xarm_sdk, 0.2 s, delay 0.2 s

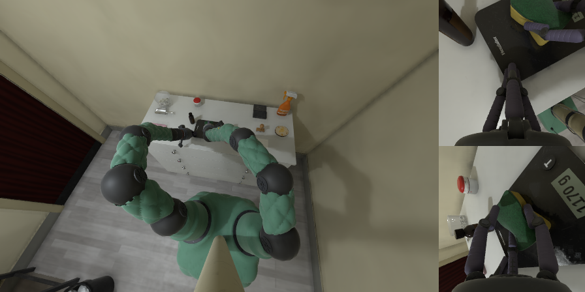R 669 200 47, 74 20 -64, -8 -92 -38, 49. L 593 293 33, 59 -33 -74, -11 -94 33, 2. Camera 37 13 947, 46 8 -88, 17 -99 0
right.set_servo_cartesian([669.0, 199.6, 46.6, -149.1, -41.8, -27.0])
right.set_gripper_position(410)
left.set_servo_cartesian([593.3, 293.0, 32.9, 155.7, -35.9, 8.1])
left.set_gripper_position(15)

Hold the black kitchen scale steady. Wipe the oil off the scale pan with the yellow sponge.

right.set_servo_cartesian([694.4, 217.1, 44.3, -149.1, -41.7, -27.0])
right.set_gripper_position(400)
left.set_servo_cartesian([592.5, 292.6, 28.0, 155.9, -35.5, 8.1])
left.set_gripper_position(0)
